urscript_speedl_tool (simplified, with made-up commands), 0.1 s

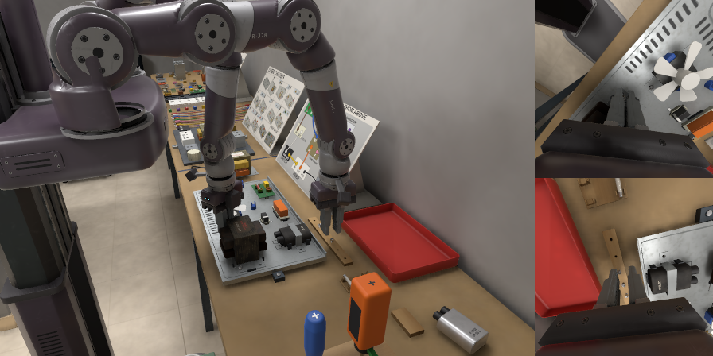R 141 523 764, 0 100 1, -96 0 -27, 19. L -119 535 788, 0 100 0, 64 0 77, 8. Base. Camera 568, -1 45 89, 100 3 0

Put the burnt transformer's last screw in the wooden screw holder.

right: speedl(in_tool([0.114, 0.180, -0.015, 0.00, -0.01, 0.60]), a=5)
right: rq_move(204)
left: speedl(in_tool([-0.067, 0.126, -0.073, -0.01, -0.01, 0.32]), a=5)
left: rq_move(241)
set_base([0.000, 0.000, 0.00])
